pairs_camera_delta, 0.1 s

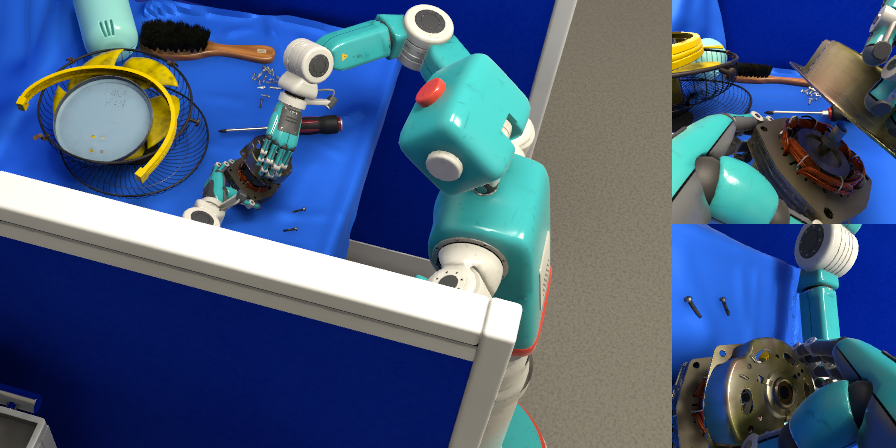R -101 -105 1750, -51 54 67, 7 80 -60, 63, tips 9 -7 81, 14 70 81, 3 69 83, -8 69 81, -18 65 69. L -146 -63 1784, 67 -6 74, 49 79 -37, 63, tips 8 12 79, 14 -73 80, 3 -74 81, -9 -72 80, -19 -67 69. Camera 1457, 4 -58 -81

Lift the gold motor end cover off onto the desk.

R: position x=+0 y=+0 z=+0 grip=-12 thumb thumb_x=-1 thumb_y=+19 thumb_z=+1 index index_x=+0 index_y=-8 index_z=+2 middle middle_x=-1 middle_y=-18 middle_z=-1 ring ring_x=+1 ring_y=-9 ring_z=+1 little little_x=+0 little_y=+0 little_z=+0 | L: position x=+0 y=+0 z=+0 rotation rx=+0.0 ry=-0.1 rz=+0.0 grip=-3 thumb thumb_x=-2 thumb_y=-21 thumb_z=+4 index index_x=-2 index_y=+11 index_z=+3 middle middle_x=+0 middle_y=+11 middle_z=+2 ring ring_x=+3 ring_y=+9 ring_z=+2 little little_x=+0 little_y=+0 little_z=+0
